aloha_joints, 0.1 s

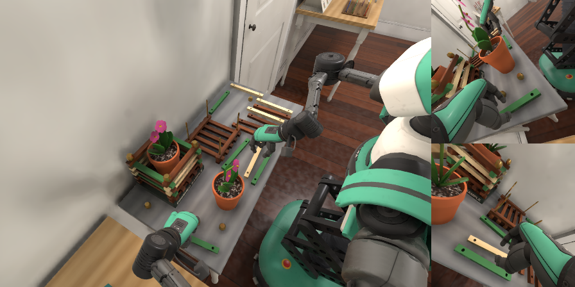R joints 90 20 -88 126 43 -99 95, 393 55 872, 1 0 -100, 100 10 1, 12, tips 15 28 124, 15 66 126, 6 43 74, -10 40 66, -21 39 60. L joints 70 94 -71 98 128 -69 -82, 410 414 842, -1 0 -100, -25 97 1, 11, tips 15 -29 124, 15 -65 125, 6 -43 74, -10 -40 66, -21 -39 60. Torso joints 189. Base. Camera 242 513 1514, 37 -49 -79, -80 -60 0
[1.229, 1.640, -1.243, 1.715, 2.227, -1.209, -1.429, 0.11, 0.015, -0.029, 0.124, 0.015, -0.065, 0.125, 0.006, -0.043, 0.074, -0.010, -0.040, 0.066, -0.021, -0.039, 0.060, 1.571, 0.354, -1.543, 2.194, 0.743, -1.728, 1.655, 0.12, 0.015, 0.028, 0.124, 0.015, 0.066, 0.126, 0.006, 0.043, 0.074, -0.010, 0.040, 0.066, -0.021, 0.039, 0.060, 0.189, 0.000, 0.000, 0.000]

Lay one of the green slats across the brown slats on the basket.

[1.229, 1.639, -1.242, 1.714, 2.226, -1.209, -1.429, 0.11, 0.015, -0.028, 0.125, 0.015, -0.065, 0.125, 0.006, -0.044, 0.074, -0.010, -0.040, 0.066, -0.021, -0.039, 0.059, 1.537, 0.338, -1.597, 2.228, 0.696, -1.740, 1.710, 0.12, 0.015, 0.028, 0.124, 0.015, 0.066, 0.126, 0.006, 0.043, 0.074, -0.010, 0.040, 0.066, -0.021, 0.039, 0.060, 0.189, 0.000, 0.000, 0.000]
